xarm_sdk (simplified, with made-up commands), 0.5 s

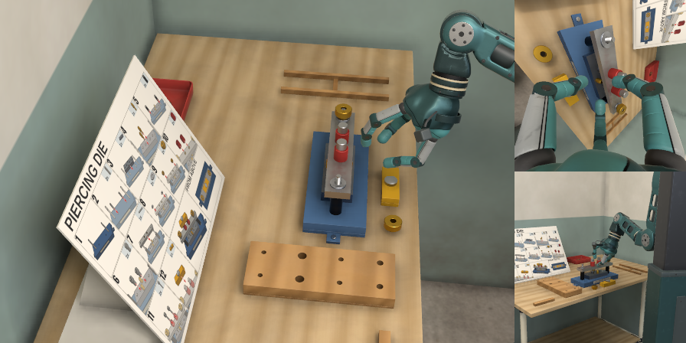R 448 161 935, 56 27 -78, 82 -30 48, 44, tips 0 -30 152, 26 15 152, -26 15 152. Base. Camera -71 1180 1849, 46 -60 -66, -79 -62 0
arm.set_servo_cartesian([448.2, 160.9, 935.2, 148.4, -23.2, 83.5])
arm.set_gripper_position(250)
arm.move_thumb(0.0, -30.4, 152.1)
arm.move_index(25.8, 14.9, 152.4)
arm.move_middle(-26.0, 15.0, 152.2)
base.move(0.0, 0.0, 0.0)

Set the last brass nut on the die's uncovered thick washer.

arm.set_servo_cartesian([423.4, 176.3, 921.2, 142.2, 8.6, 134.4])
arm.move_thumb(0.0, -30.9, 152.2)
arm.move_index(25.8, 15.5, 152.4)
arm.move_middle(-26.4, 14.8, 152.3)
